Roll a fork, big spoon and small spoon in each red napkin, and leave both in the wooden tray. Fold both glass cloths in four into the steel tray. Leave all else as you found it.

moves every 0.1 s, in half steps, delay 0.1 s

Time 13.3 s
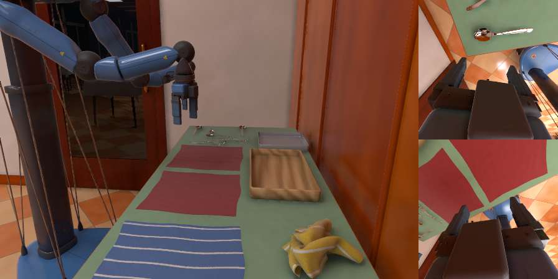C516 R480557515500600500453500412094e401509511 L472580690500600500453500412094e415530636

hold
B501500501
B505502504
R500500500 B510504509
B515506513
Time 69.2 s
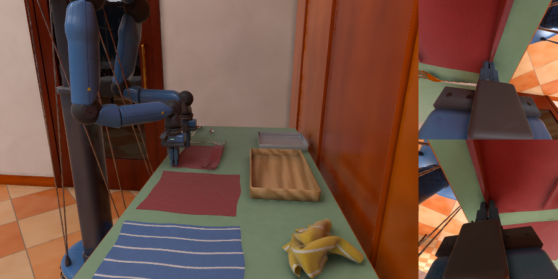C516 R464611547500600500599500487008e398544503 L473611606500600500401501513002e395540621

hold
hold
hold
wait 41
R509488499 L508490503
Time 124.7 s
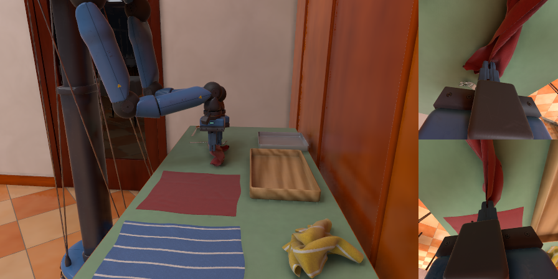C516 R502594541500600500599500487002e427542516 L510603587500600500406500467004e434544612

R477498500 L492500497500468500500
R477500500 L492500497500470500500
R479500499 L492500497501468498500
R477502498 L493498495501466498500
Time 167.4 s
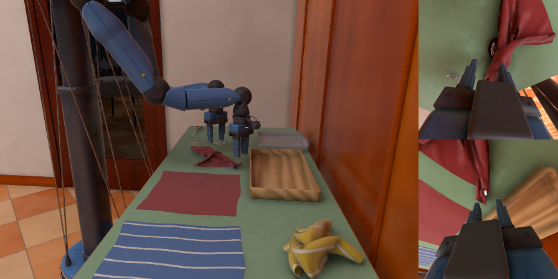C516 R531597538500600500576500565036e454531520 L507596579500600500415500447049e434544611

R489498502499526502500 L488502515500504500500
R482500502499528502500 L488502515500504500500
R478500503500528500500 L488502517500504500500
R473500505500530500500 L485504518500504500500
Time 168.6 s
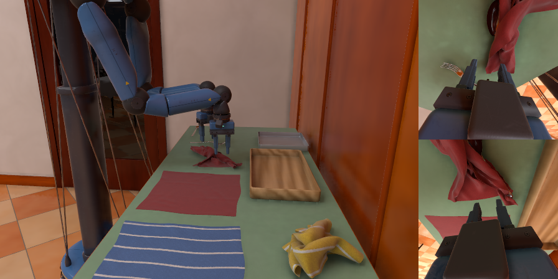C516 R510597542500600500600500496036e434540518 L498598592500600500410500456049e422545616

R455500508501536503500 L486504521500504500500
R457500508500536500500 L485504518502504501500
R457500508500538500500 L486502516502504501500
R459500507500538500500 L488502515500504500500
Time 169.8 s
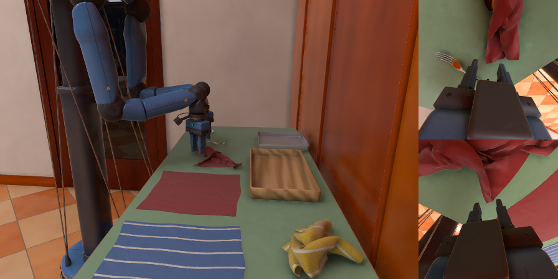C516 R488598546500600500564500423036e416544513 L492600599500600500408500461045e415544618

R488506504500534500500
R490508503500534500503
R493508502500528500500
R495508502500520500500
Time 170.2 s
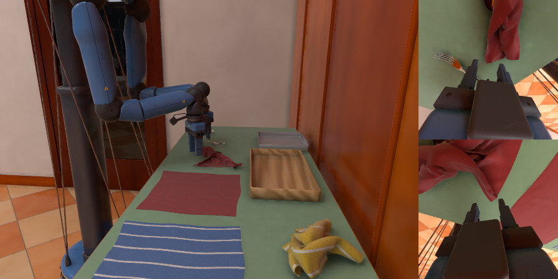C516 R486599546500600500543500410046e414544512 L492600599500600500408500461045e415544618

R497504501500512500500
hold
hold
R501510498 L501510498500502500500
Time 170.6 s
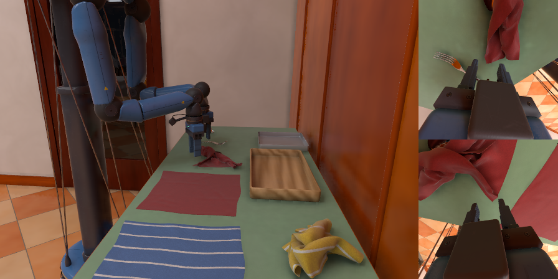C516 R486600547500600500538500407046e414544512 L492600599500600500408500461045e415544618

R501520496 L499520497500504500500
R502528494 L499528497500506500500
R505532493 L499532497500508500500
R505534493 L497532497500508500500
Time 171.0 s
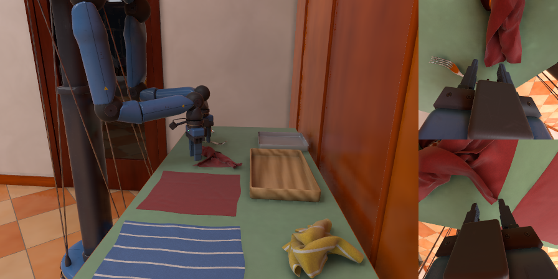C516 R486605546500600500538500407046e414544512 L492605599500600500406500465045e415544618

R502530494 L497530497500506500496
R501524496 L499524497500506500500
R501516496 L499516497
hold
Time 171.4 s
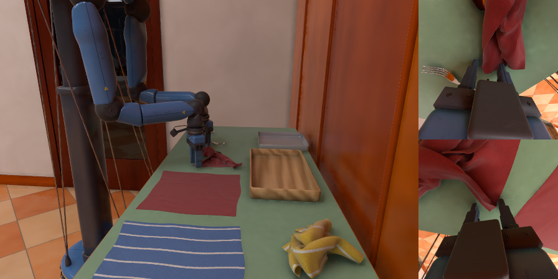C516 R487611544500600500538500408046e414544512 L492611598500600500405500470041e415544618

R500502500
L500502500
R500502500500500500489 L500502500500500500492
hold
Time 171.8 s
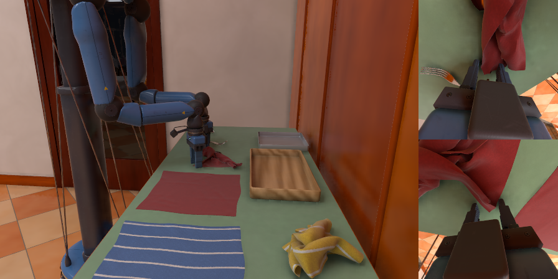C516 R487611544500600500538500408046e414544512 L492611598500600500405500470035e415544618

hold
hold
hold
hold
R500502500499500502491 L502502501500500500491
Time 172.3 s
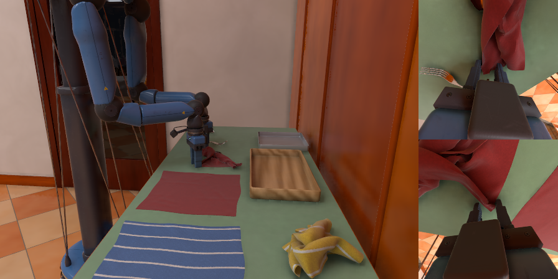C516 R487611544500600500538500407035e414544512 L492611598500600500405500470033e415544618

hold
hold
hold
hold
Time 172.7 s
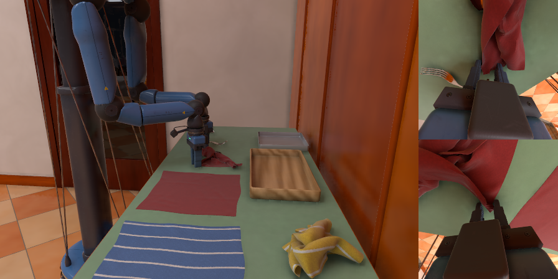C516 R487611544500600500538500407026e414544512 L492611598499600500405499470034e415544618

hold
R499502502502500501491 L502502501501500498492
hold
hold
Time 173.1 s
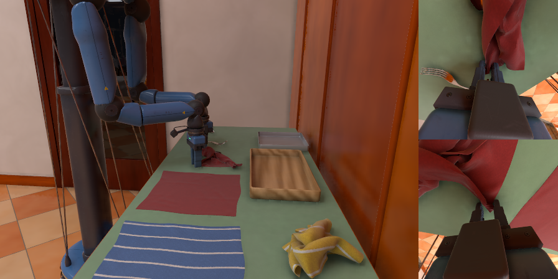C516 R487611544500600500538500407026e414544512 L492611598500600500405500470017e415544618

hold
hold
hold
R500502500500500500492 L500502500500500500491
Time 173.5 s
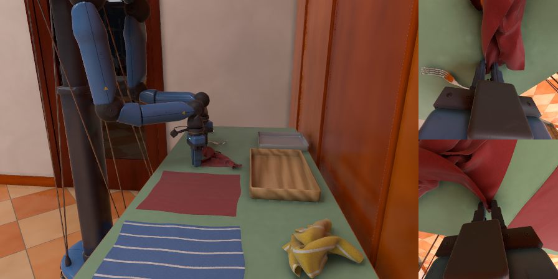C516 R487611544500600500538500407017e414544512 L492611598500600500405500470017e415544618

hold
hold
hold
hold
hold
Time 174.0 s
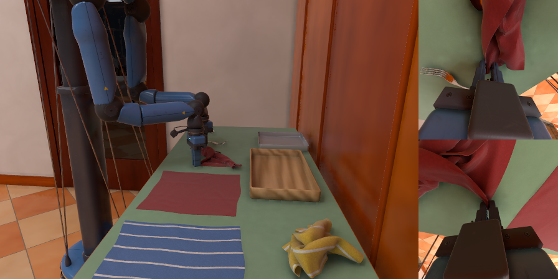C516 R487611544500600500538500407009e414544512 L492611598500600500405500470017e415544618

hold
L501502503500500500503
R499502502499498502495 L501502503500500500495
L502502501
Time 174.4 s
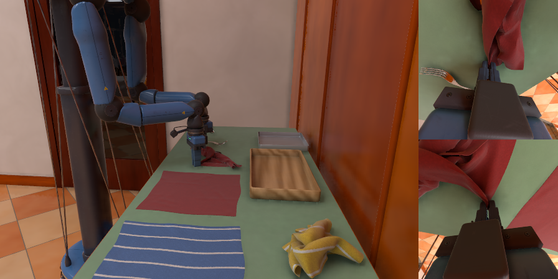C516 R487611544500600500538500407009e414544512 L492611598500600500405500470006e415544618

hold
hold
hold
hold
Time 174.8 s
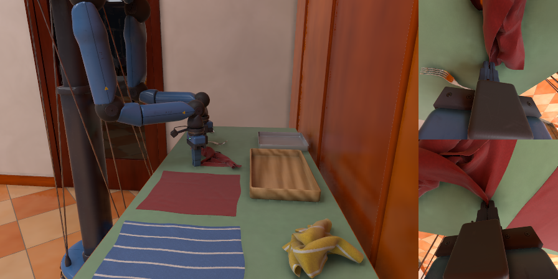C516 R487611544500600500538500408006e415544512 L492611598500600500405500470002e415544618

hold
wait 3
R497492501501496498500 L499490502501502498500
R496480501501490498500 L499476504499504496500
R496470499499484496500 L498464506499506496500
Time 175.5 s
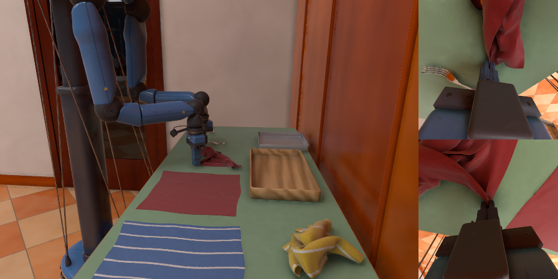C516 R487610544501600500541500409006e414544512 L492610598501600500404501471002e415544618

R494464500498480495500 L498456506499508496500
R492460499498478495500 L498452506500508494500
R494460498498476493500 L495454507500508494500
R494462498498476493500 L495456507500510494500
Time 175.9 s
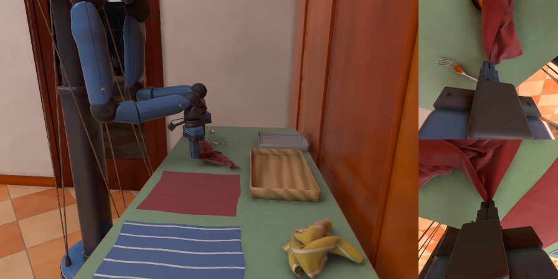C516 R485601544506600499557496418006e410545510 L491599600506600499403505478002e410544619

R494464500498476495500 L498460506500510494500
R493466502498476495500 L496466505500510494500
R491468501496476492500 L494470504501510492500
R490470499494474492500 L494472504501510492500
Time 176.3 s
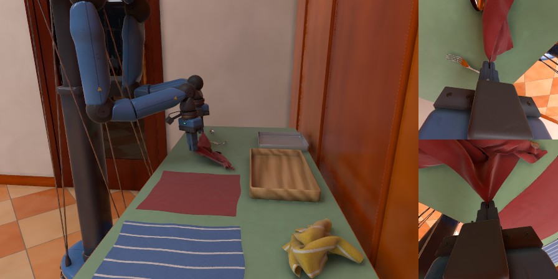C516 R484594544510599499569492428006e408545509 L490592601510599498402510484002e408543619

R490470499494472492500 L492472506501512492500
R487468500494470492500 L492472506501512490500
R487468500494468492500 L490474505500512489500
R489470500493470491500 L490474505500512489500
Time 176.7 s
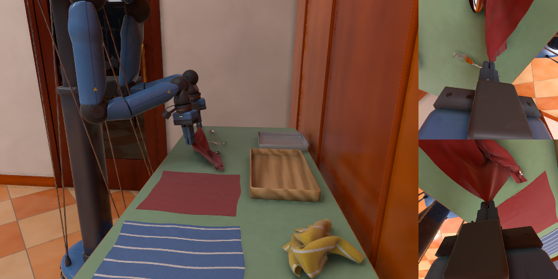C516 R482587544518598498582484446006e404545507 L489585602517598498402517493002e403542620

R487472500493470491500 L490474505501512490500
R487474500493472491500 L492476506503512491500
R489476500493474491500 L492480506501510490500
R491478501492476493500 L492482504501510490500
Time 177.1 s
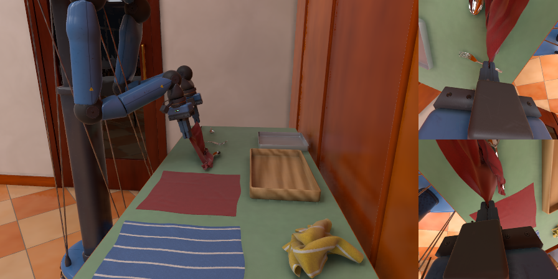C516 R479581544525597497591475467006e400544504 L487580603525597497403525502002e397541622

R491480501492478493500 L493484502501508492500
R492484499495484496500 L495486502500506494500
R494488500497488497500 L495490502501506496500
hold
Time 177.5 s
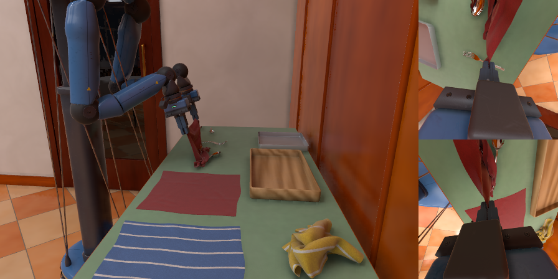C516 R477576544530595497594470483006e397544502 L485576604530595496405531509002e391539623

R500498500498498499500
hold
hold
hold
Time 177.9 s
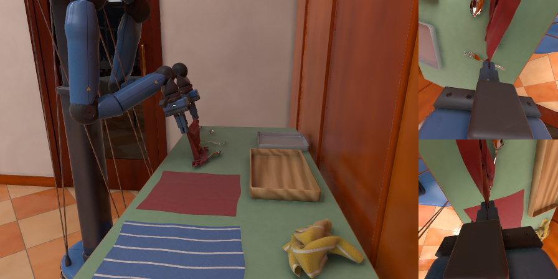C516 R477576544531595496594469484006e397544502 L485576604530595496405531509002e391539623

hold
hold
hold
hold
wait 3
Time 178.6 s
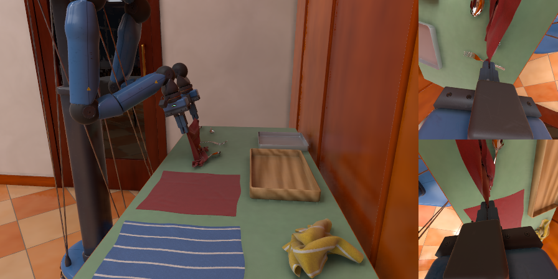C516 R477576544531595496594469484006e397544502 L485576604530595496405531509002e391539623

hold
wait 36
R491508501 L490508503501500498500
R481518500501500498500 L480516503
R472524501 L473524505499500497500
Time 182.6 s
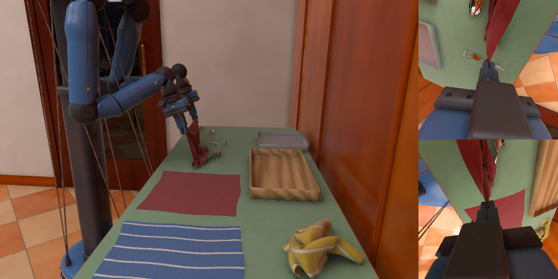C516 R476578544531595496594469484006e397544501 L484578604531595496405531509002e390538623

R468528501499500496500 L468528508499500496500
R466534501 L466532507499500496500
R466536501501500498500 L468534508
R471534503501500498500 L472536507
